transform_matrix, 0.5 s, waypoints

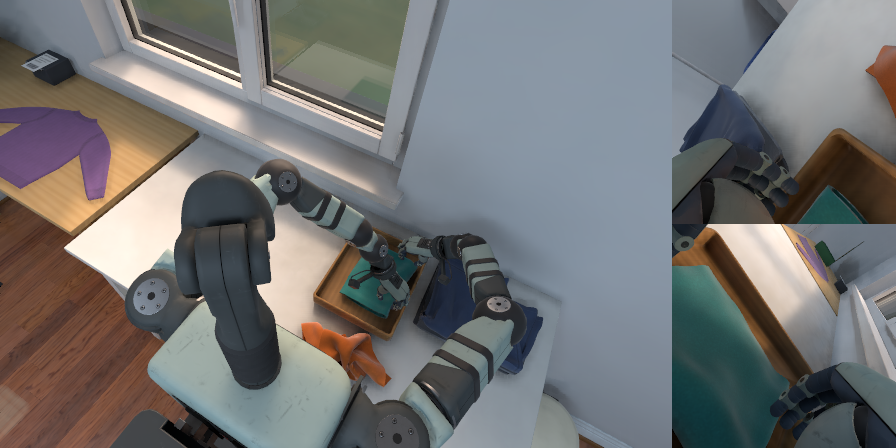R 599 -100 79, 10 8 -99, 1 100 8, 29, tips 12 19 104, 18 60 105, 4 60 105, -11 60 102. L 444 -100 79, 0 9 -100, 0 100 9, 27, tips 12 -19 105, 17 -59 106, 3 -59 105, -11 -60 102. Base. Camera -53 -147 1028, 55 25 -80, 49 -87 7
right matrix: -0.995 0.012 0.100 0.599 0.020 0.997 0.080 -0.100 -0.098 0.082 -0.992 0.079; gripper: 0.029; thumb: 0.012 0.019 0.104; index: 0.018 0.060 0.105; middle: 0.004 0.060 0.105; ring: -0.011 0.060 0.102
left matrix: -1.000 0.001 0.003 0.444 0.001 0.996 0.094 -0.100 -0.003 0.094 -0.996 0.079; gripper: 0.027; thumb: 0.012 -0.019 0.105; index: 0.017 -0.059 0.106; middle: 0.003 -0.059 0.105; ring: -0.011 -0.060 0.102
base: 0.000 0.000 0.000

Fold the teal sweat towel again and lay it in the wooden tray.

right matrix: -0.995 0.007 0.099 0.599 0.013 0.998 0.065 -0.100 -0.098 0.066 -0.993 0.101; gripper: 0.042; thumb: 0.012 0.012 0.104; index: 0.017 0.067 0.105; middle: 0.004 0.067 0.105; ring: -0.011 0.067 0.102
left matrix: -1.000 0.001 0.003 0.444 0.001 0.997 0.078 -0.100 -0.003 0.078 -0.997 0.100; gripper: 0.041; thumb: 0.013 -0.013 0.104; index: 0.017 -0.066 0.106; middle: 0.003 -0.067 0.106; ring: -0.010 -0.067 0.102
